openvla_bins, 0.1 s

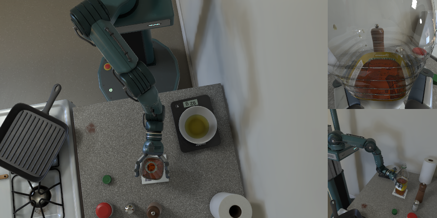R -44 241 1228, -6 100 -4, -100 -6 2, 97, tips 0 -59 121, 10 54 122, -10 52 123. Camera 1376, -1 -21 -98

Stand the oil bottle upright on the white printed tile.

128 128 128 128 128 128 239 128 126 128 128 130 128 128 130 129
